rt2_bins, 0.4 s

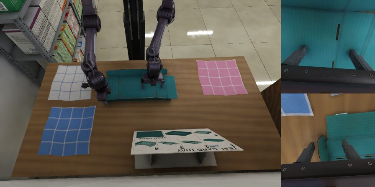R 542 -194 40, 0 0 -100, -100 3 0, 70. L 462 94 15, 0 0 -100, 2 100 0, 110. Base. Camera 964 12 871, -47 0 -88, 5 100 -2

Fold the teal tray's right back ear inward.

0 99 131 129 126 128 128 92 128 128 128 128 128 128 0 128 128 128
